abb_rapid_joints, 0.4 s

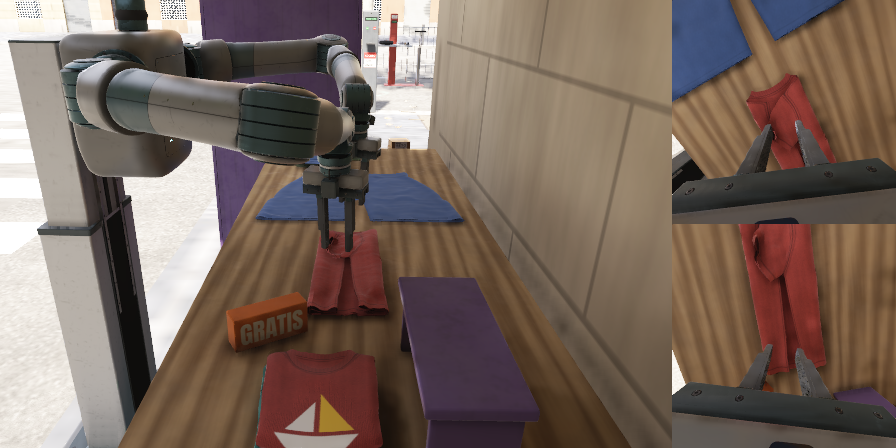R joints 91 39 -104 123 -98 76 13, 500 -146 127, 3 4 -100, 95 -30 2, 43. L joints 94 31 -105 113 90 -77 -26, 531 114 137, -3 0 -100, 95 -30 -2, 43. Torso joints 739. Base. Camera 527 -1159 593, -3 92 -38, 100 3 1
T_ROB_R: MoveAbsJ [91.5,38.5,-103.6,122.9,-97.7,76.2,12.7], vmax, fine, tool0;
T_ROB_R: g_MoveTo 42.8;
T_ROB_L: MoveAbsJ [94.4,31.0,-105.0,113.1,89.7,-77.2,-26.2], vmax, fine, tool0;
T_ROB_L: g_MoveTo 42.7;
Set_torso [739.3];
Set_base [0.0,0.0,0.0];

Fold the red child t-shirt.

T_ROB_R: MoveAbsJ [89.5,43.4,-103.6,128.8,-103.5,74.8,35.9], vmax, fine, tool0;
T_ROB_L: MoveAbsJ [93.7,17.6,-103.6,99.4,93.3,-78.4,-47.9], vmax, fine, tool0;
